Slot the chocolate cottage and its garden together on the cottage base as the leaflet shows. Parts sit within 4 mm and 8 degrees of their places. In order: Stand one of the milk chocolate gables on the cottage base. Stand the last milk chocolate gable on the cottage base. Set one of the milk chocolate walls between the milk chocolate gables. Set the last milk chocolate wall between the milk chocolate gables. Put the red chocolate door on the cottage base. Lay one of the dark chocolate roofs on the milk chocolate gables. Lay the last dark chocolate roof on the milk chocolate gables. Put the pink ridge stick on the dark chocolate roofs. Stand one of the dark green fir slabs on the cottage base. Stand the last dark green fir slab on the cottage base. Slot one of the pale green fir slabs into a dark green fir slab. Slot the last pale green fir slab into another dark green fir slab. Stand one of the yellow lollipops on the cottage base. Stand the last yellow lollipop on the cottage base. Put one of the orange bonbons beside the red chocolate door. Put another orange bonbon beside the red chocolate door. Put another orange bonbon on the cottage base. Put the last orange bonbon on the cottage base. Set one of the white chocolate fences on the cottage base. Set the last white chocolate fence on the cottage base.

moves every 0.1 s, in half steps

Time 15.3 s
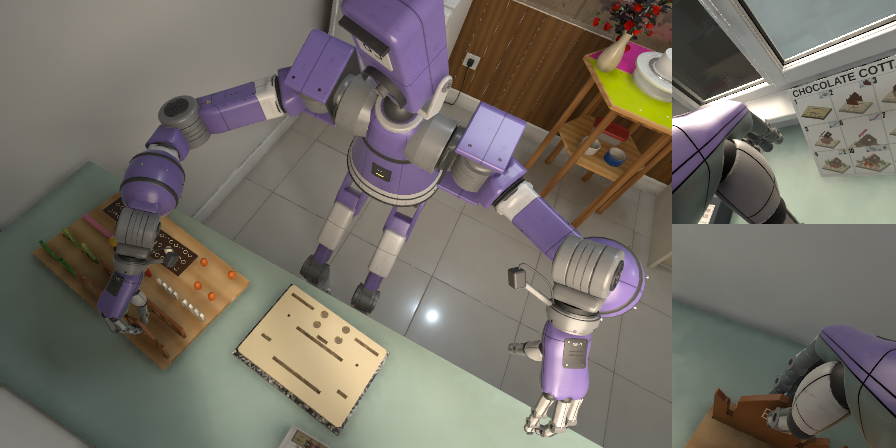C555 R431739340520597485441500419006t515536625i524556626m507557625r490540567e443692442 L598667296500600500497500600096t515512623i521394624m504394625r487393622e647668346

Rt501514496i499498499m499494498r500500497
R500498500t501516495i499496498m499493497
R500490500t501514495i499494497r500500497
R500478500m499492496r500500497
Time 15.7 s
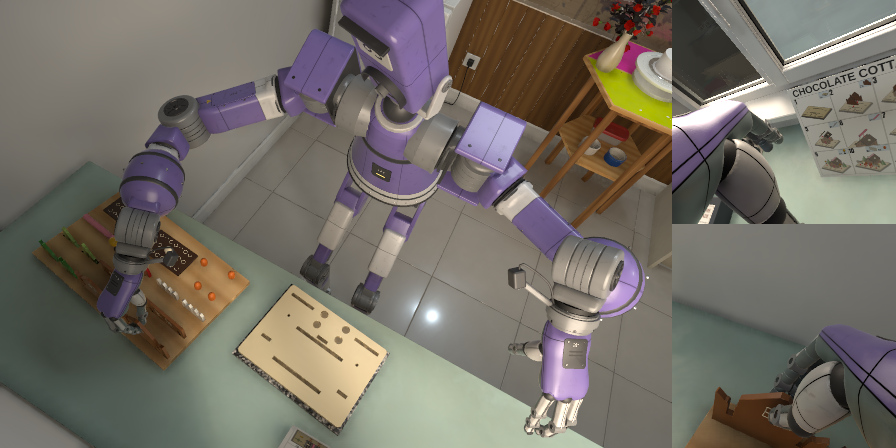C555 R431738340520597486441500419002t515539624i524556625m506556625r490540563e443691442 L598667296500600500497500600096t515512623i521394624m504394625r487393622e647668346

R500472500r500500497
R500476500r500500497
R500484500
Rm500493497r500501497
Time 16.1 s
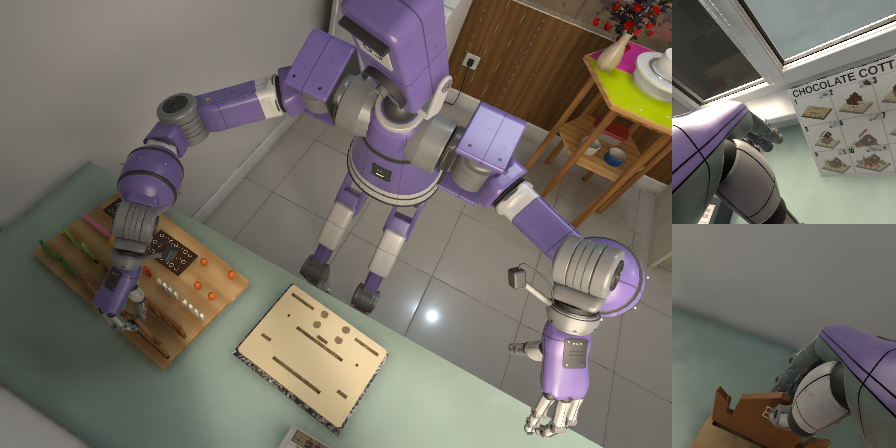C555 R431733340520597486441500419002t515539624i524556625m506556625r490540559e442690442 L598667296500600500497500600096t515512623i521394624m504394625r487393622e647668346

hold
hold
R500484500r500501498
R504466500
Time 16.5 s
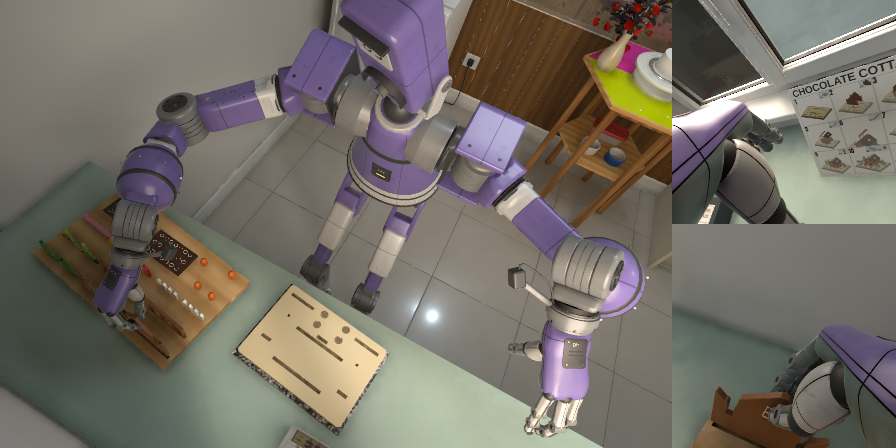C555 R431731340520597485441500419002t515539624i524556625m506556625r490542556e442689442 L598667296500600500497500600096t515512623i521394624m504394625r487393622e647668346

R522446500e492476501
R541440500
R569446500500498500500
R591464501
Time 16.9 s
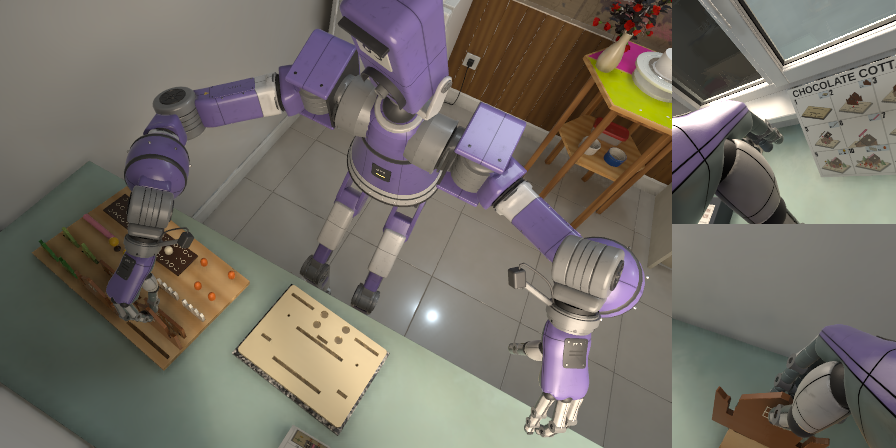C555 R442720340520597485441500419002t515539624i524556625m506556625r490542556e441685442 L598667296500600500497500600096t515512623i521394624m504394625r487393622e647669346

R604484500
R608498499500498500500
R608508499e508512473
R608510501500498500500e512512465
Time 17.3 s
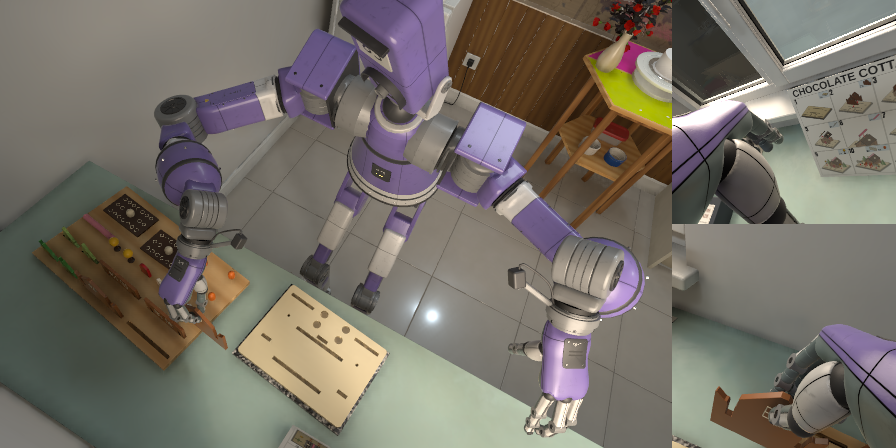C555 R466720341519597485442499419002t515539624i524556625m506556625r490542556e442687438 L598667296500600500497500600096t515512623i521394624m504394625r487393622e647669346

R607510502500498500500e516518461
R606512500e521522452
R610512500502496499500e527522444
R610512500e531524440
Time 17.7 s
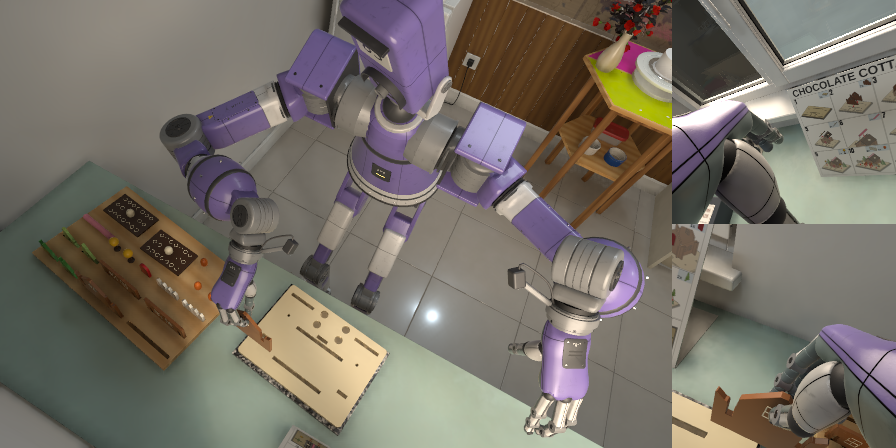C555 R489722341520597486444499417002t515539624i524556625m506556625r490542556e447692428 L598667296500600500497500600096t515512623i521394624m504394625r487393622e647669346

R608510501501498502500e539524436
R607512502e544524434
R608514501500498500500e551524434
R606516500e558524435
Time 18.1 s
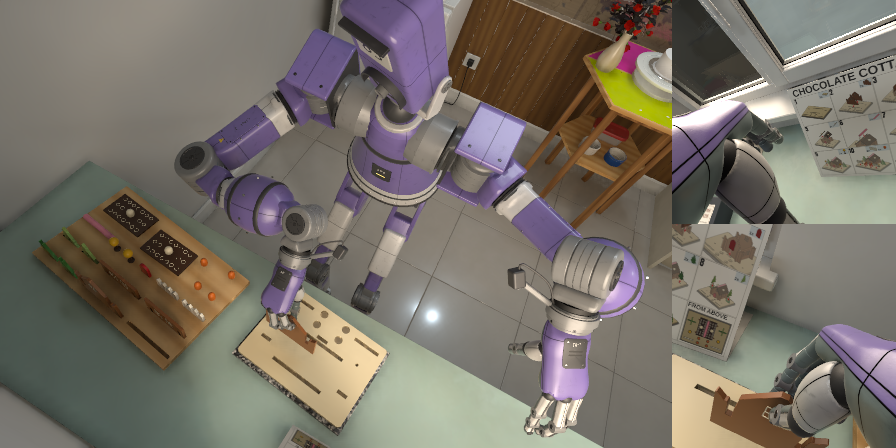C555 R513725342519597486444499417002t515539624i524556625m506556625r490542556e456697414 L598667296500600500497500600096t515512623i521394624m504394625r487393622e647669346

R595518500500498500500e557522444
R582522501e553520455
R555524501500498500500
R526520500
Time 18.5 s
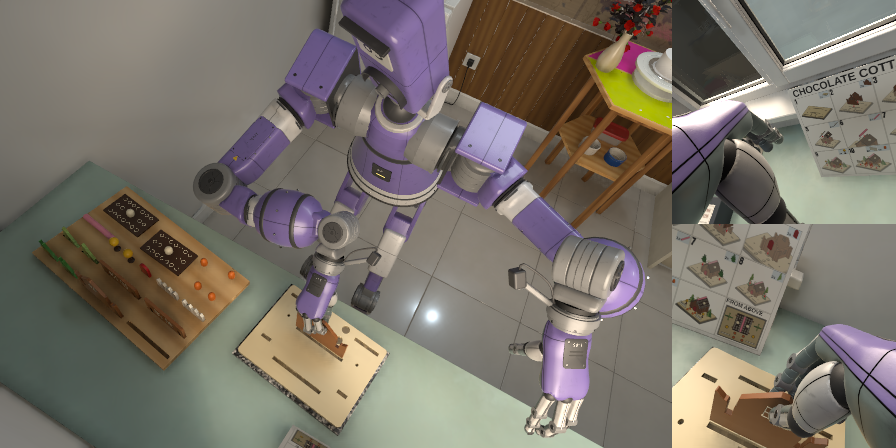C555 R528730342519597486445499416002t515539624i524556625m506556625r490542556e467702405 L598667296500600500497500600096t515512623i521394624m504394625r487393622e647668346

R509514501
Rt501512496i498493498m499492496r500501500
hold
hold
